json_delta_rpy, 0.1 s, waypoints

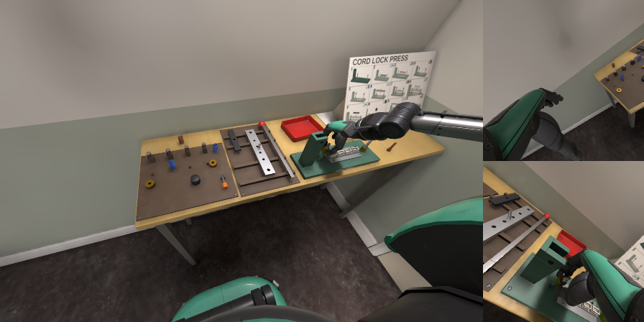R 435 -440 68, 1 1 -100, 100 -3 1, 13, tips 14 32 124, 24 60 126, 6 60 125, -10 42 58, -22 41 52. L 351 349 370, 0 0 -100, -100 0 0, 96, tips 15 12 123, 21 -106 124, 4 -106 125, -13 -107 122, -28 -104 102. Base. Head -18 42. Camera 144 -26 480, 60 -23 -77, -31 -95 5

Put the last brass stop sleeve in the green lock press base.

{"right": {"position": {"x": 0.0, "y": 0.0, "z": -5.3}, "rotation": {"roll": -0.5, "pitch": 0.1, "yaw": 0.0}, "grip": 0.00, "thumb": {"thumb_x": 1.9, "thumb_y": 7.1, "thumb_z": -1.9}, "index": {"index_x": -1.1, "index_y": -5.1, "index_z": -1.4}, "middle": {"middle_x": 0.0, "middle_y": -2.0, "middle_z": -0.8}, "ring": {"ring_x": -0.1, "ring_y": 0.4, "ring_z": 0.4}, "little": {"little_x": 0.3, "little_y": 0.0, "little_z": 0.0}}, "left": {"position": {"x": 0.2, "y": -0.1, "z": -0.2}, "rotation": {"roll": 0.2, "pitch": 0.0, "yaw": 0.0}}, "base": {"forward": 0.6, "left": 0.4, "turn_left": 0.0}, "head": {"pan": 0.0, "tilt": -0.3}}
